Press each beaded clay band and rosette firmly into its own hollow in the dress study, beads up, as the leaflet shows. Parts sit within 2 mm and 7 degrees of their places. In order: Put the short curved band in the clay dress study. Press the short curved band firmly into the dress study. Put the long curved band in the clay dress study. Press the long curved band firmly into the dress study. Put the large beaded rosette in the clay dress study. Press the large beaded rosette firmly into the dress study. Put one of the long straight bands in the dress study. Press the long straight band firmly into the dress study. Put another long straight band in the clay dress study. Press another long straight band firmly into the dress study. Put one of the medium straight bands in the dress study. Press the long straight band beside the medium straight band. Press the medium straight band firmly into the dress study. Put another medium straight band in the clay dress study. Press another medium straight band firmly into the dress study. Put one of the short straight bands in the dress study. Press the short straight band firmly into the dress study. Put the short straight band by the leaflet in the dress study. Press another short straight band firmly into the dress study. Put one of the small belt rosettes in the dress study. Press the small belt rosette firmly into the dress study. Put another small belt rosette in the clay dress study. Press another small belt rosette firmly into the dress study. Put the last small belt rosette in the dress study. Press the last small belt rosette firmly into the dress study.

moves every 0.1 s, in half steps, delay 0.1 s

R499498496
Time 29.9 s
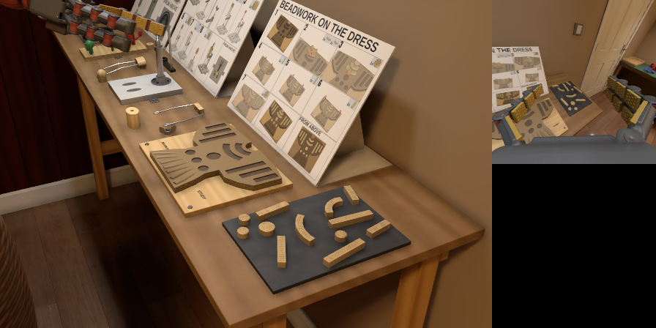C532 R465564447593527476482478404132e384479384

R507504492505500503500
R513512485513502505500
R525526474527506511500
R538540465538510516500
R550554455548514522500
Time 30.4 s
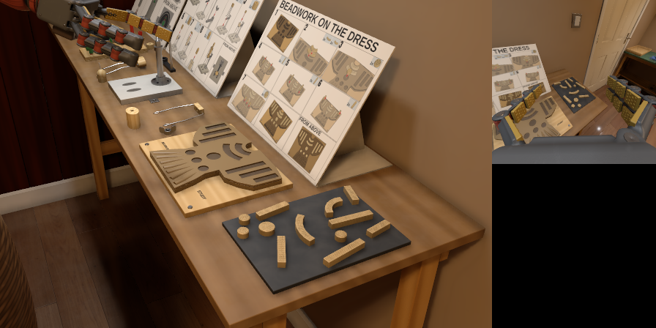C532 R469568444591535478480489403132e384479381

R559566449555518529500
R560570446558522531500
R559566449556524531500
R552560454549524528500
R546552459541524528500
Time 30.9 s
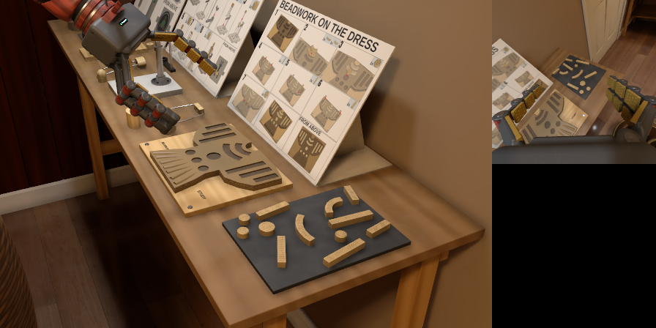C532 R484586432574565486460527412132e383479373

R541546463534522525500
R536538468529520520500
R529530473522518516500
R522522479517514513500
R515516484512510510500
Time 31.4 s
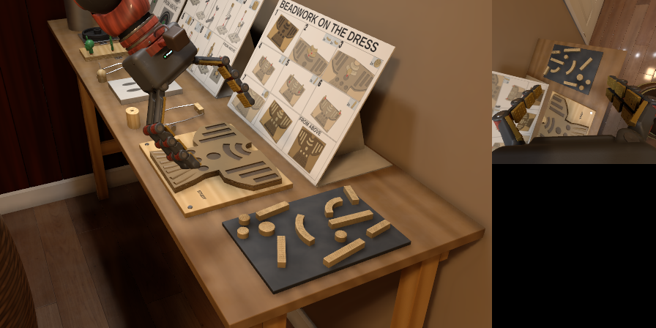C532 R494596424559580493440538429132e389477377

R510508488508506507500
R505502493503504503500
hold
hold
hold
hold
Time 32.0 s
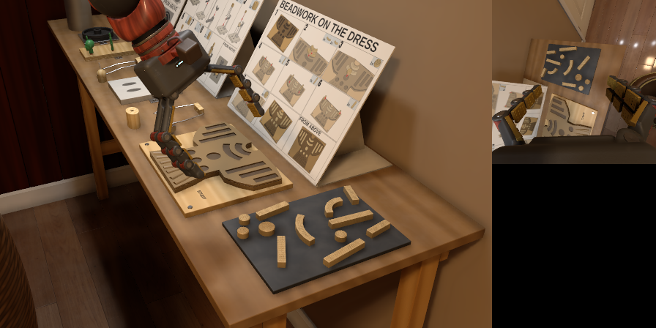C532 R496599422554584495434538435132e392475379

Re505492503
R497496497
R497496497
hold
hold
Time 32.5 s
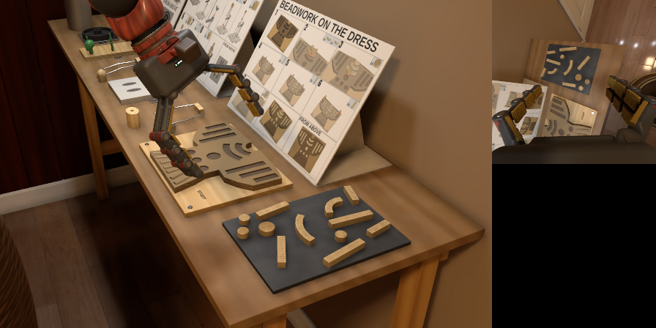C532 R496599422554584495434538435132e392475379

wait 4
R515502503505506503460
R533510511510514506460
R558520522517526511460
R574526529524538515500
R580528530527548521460
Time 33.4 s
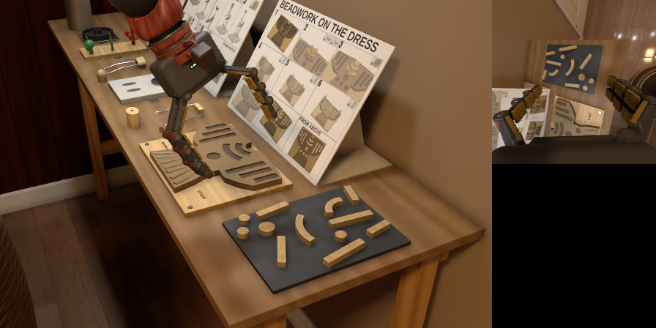C532 R502601425550587495426539445130e401475384

R578526528529552522460e605526541
R573528527527556523460e602536537
R571530528524560526460e606546537
R572534530522562526460e612558537
R572542530518560525460
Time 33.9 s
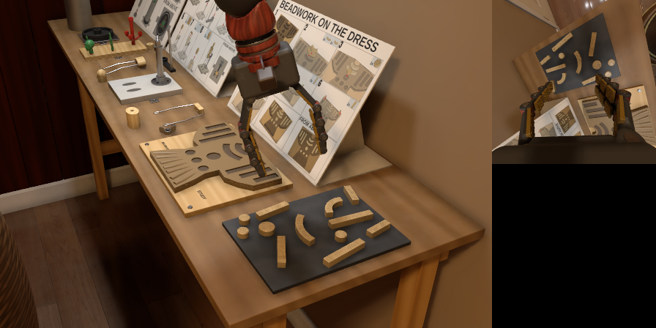C532 R521609432530595497405529490093e428482396

R567548527513558524460
R558548522509550521460
R545552517506542517463
R529550512504530511500
R514544507504520507500
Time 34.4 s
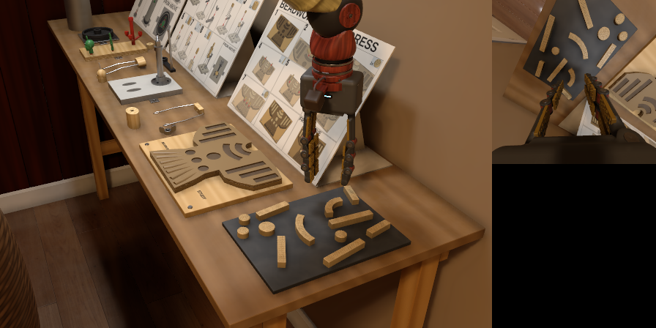C532 R540623440504600499411504545042e454501403

R502530502500510502500
R498518500500504500500
R496508501
hold
R498498498
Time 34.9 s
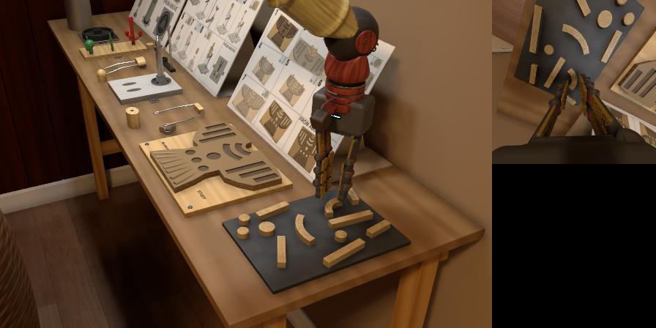C532 R542631441500600500415500553024e459508405

hold
hold
hold
hold
R496496501
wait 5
R495504497
R493514495
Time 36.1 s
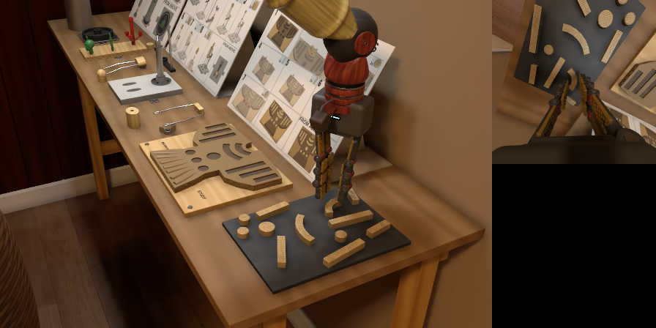C532 R542632441500600500415500553024e459508405

R493520495
R496518499
R498512500
R498506500
hold
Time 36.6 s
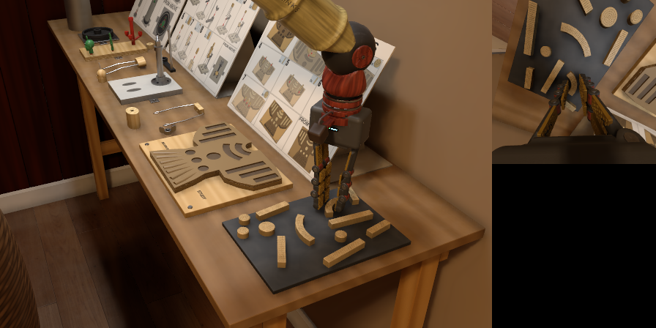C532 R541637441500600500415500553024e460510405

hold
R498496498500500500476
hold
R498496500
hold
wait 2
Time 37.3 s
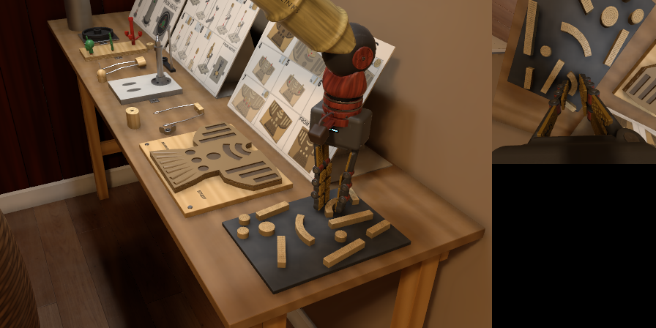C532 R541637441500600500415500553022e460511405

hold
hold
hold
hold
R496478499
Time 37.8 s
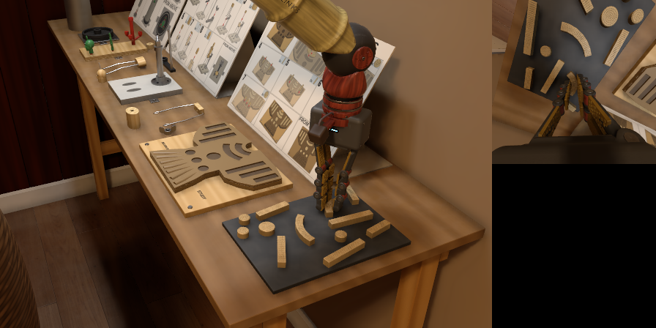C532 R541637441500600500415500553013e460511405

R495458503500496498500
R481438518500486498500
R463436539500474500500
R444450563500462502500
R432472576500454502500
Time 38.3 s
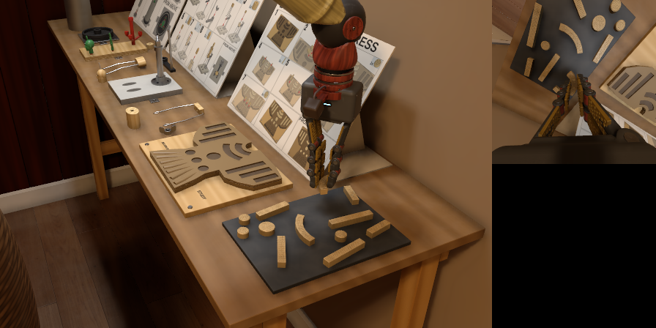C532 R537626446501600500409501542013e455503406

R426490583500448500500
R426494583500444500500
R426496583500444502500
R425496581502444502500
R427498579502446502500
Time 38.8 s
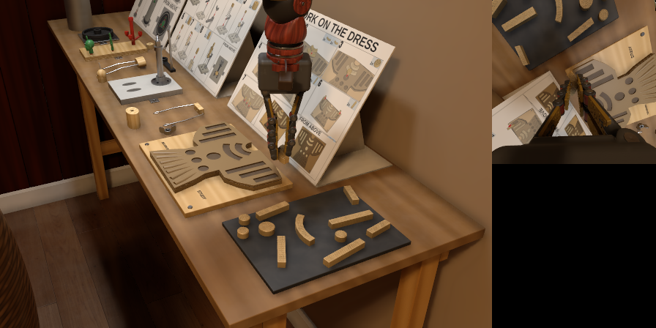C532 R518624467500600499400500494013e446498415

R430498576502452502500
R439500568500462502500
R449502558500470500500
R462508543502478500500
R473512528502486500500
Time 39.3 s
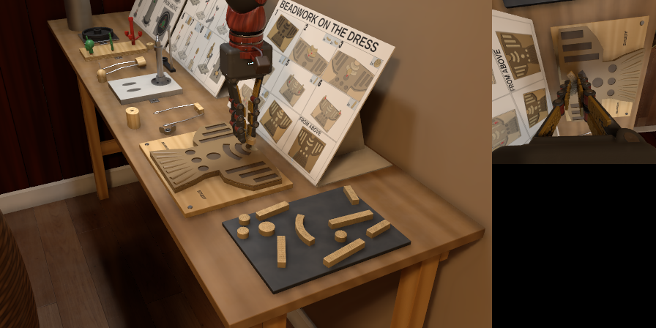C532 R503625484500600499408500461013e438498424

R486514511
R496512501
R500506498
hold
hold
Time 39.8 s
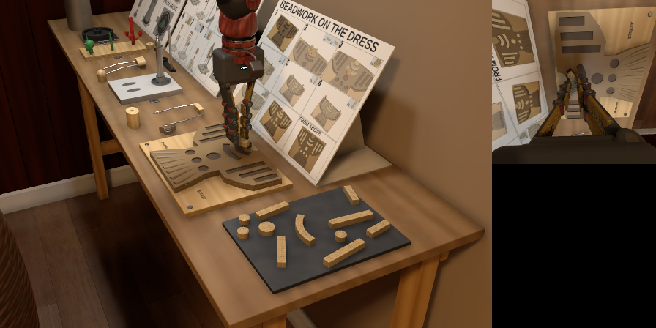C532 R499629489500600500411500455013e437500427

hold
hold
R499498496
R501498496
R503498495
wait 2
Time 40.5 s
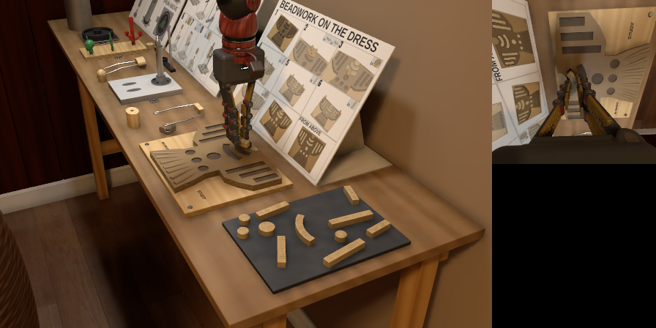C532 R499629488500600500411500455013e437500427

hold
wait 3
R500502498
R502510498
R502514498
R502512498
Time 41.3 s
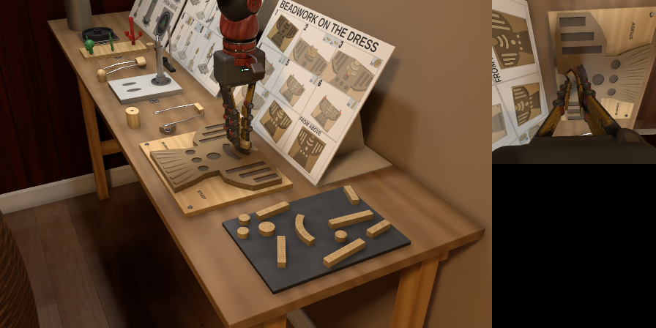C532 R499630488500600500411500455013e438501427

R499508496
R497506497
R497502497
R499500496
R500498498
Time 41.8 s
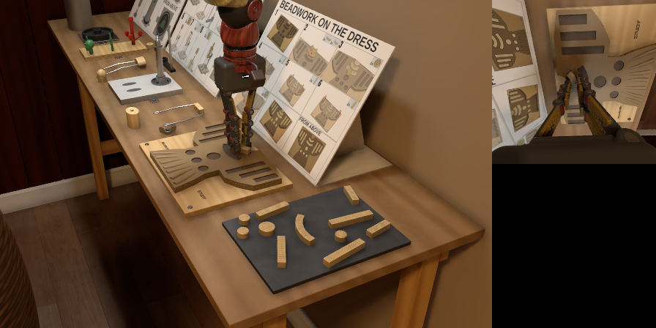C532 R500633488500600500411500455013e438502428

R500498498
hold
hold
R500496498500500500510
R500496498500500500506
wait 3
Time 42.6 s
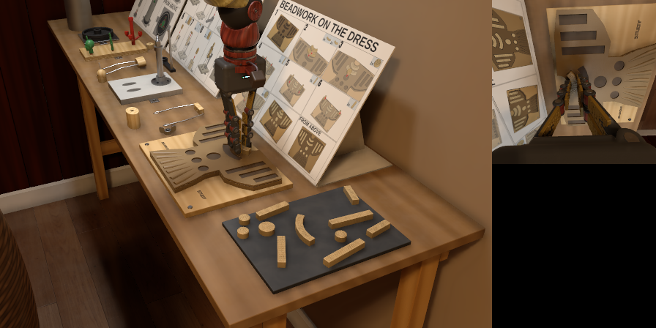C532 R500633488500600500411500455013e439502428

hold
hold
R499488496
R497480497500500502500
R495478495499500506500
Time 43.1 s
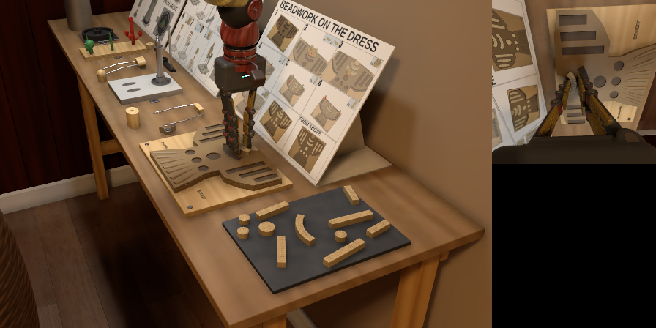C532 R500632488500600500411500455019e438502428

R490486494496500511500
R488490492493500516500
R486494493492500518500
R489498494493500514500
R493502495496500509500
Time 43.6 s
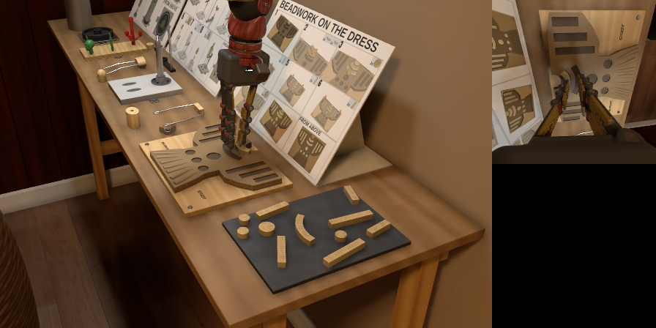C532 R497630487489599495411488455019e441503429

R495504495
R499504496
R500506498
R500506498
R498506498
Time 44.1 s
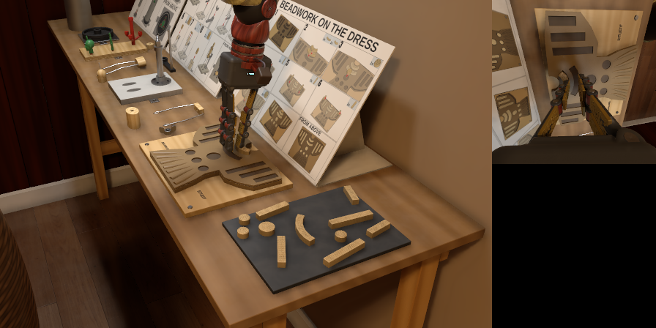C532 R497631487486599494412485456019e443505430

R497508497
Re503530503
hold
hold
hold
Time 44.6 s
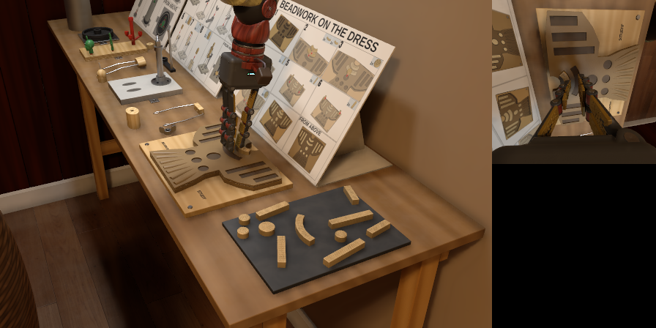C532 R497632487487599494412485456019e442506430

R495496497
R495488497
R495480497
R498476498
R500482498
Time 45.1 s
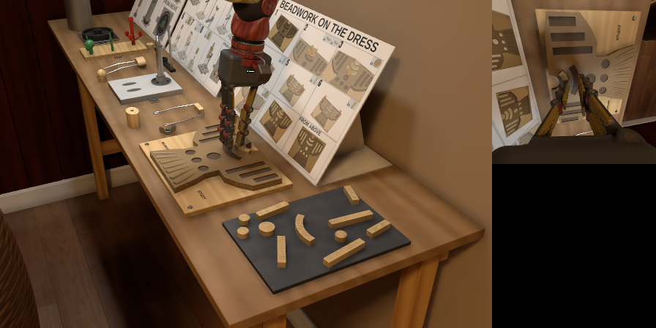C532 R496630487486599494412485456019e442505429

hold
hold
hold
R505490485498506500540
R513484466498516498540
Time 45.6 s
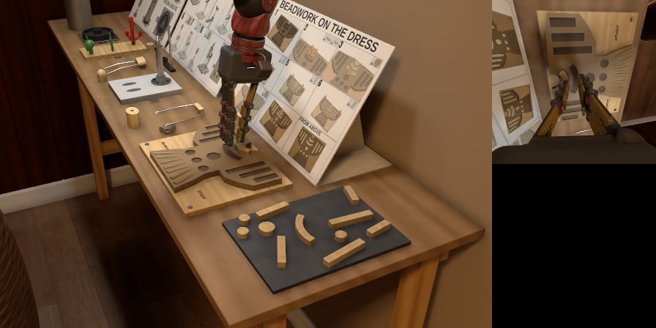C532 R497628487486599493412485456019e442504429

R526482441497534497540
R538488418497552495540
R547492404496570491540
R548496398494584491540
R548498398494592491540
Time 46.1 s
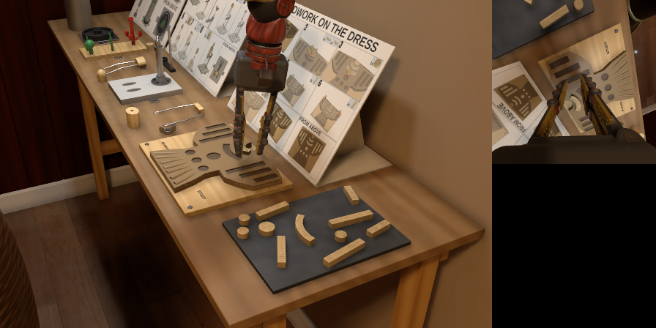C532 R506626468489599496401489499033e444499420

R548496400494596489540
R548498400494598489540
R548496400494598491532
R546498402494592493500
R545498406496582493500
